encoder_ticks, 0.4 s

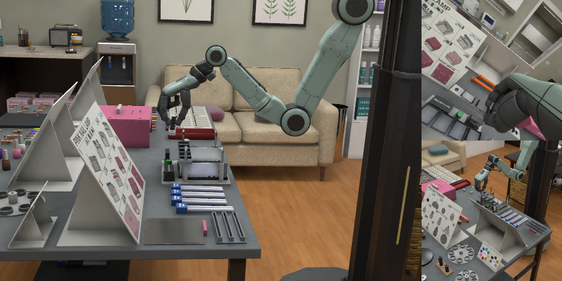R joints 8 17 117 3 -93 -3, 642 -50 174, 6 -1 -100, 100 -7 6, 13, tips 20 40 148, 31 72 150, 8 72 149, -13 52 68. Torso joints 613. Base. Camera 677 1608 577, -10 -96 -27, -100 9 4
2140,2237,3375,2078,994,2014,13,20,40,148,31,72,150,8,72,149,-13,52,68,613,0,0,2048

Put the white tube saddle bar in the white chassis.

2111,2129,3561,2075,912,2026,0,20,50,145,30,66,148,8,69,148,-13,52,68,614,0,0,2048
